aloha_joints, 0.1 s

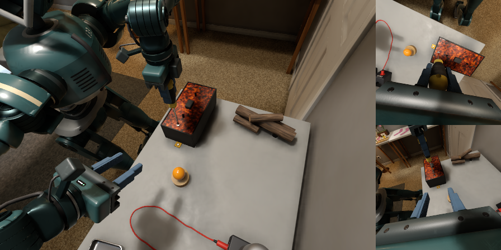R joints 70 93 -56 112 -38 71 -57, 379 -298 261, 22 79 -57, 96 -28 -1, 46. L joints 108 0 -82 77 -74 101 -103, 414 -78 255, 0 0 -100, 6 100 0, 33. Torso joints 305. Base. Camera 587 -409 628, -22 52 -82, 97 23 -11
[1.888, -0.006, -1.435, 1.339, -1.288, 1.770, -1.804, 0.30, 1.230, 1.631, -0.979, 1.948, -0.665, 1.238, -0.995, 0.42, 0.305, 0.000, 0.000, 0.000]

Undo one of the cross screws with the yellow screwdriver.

[1.860, -0.012, -1.404, 1.342, -1.321, 1.791, -2.202, 0.00, 1.230, 1.631, -0.979, 1.948, -0.665, 1.238, -0.995, 0.42, 0.305, 0.000, 0.000, 0.000]
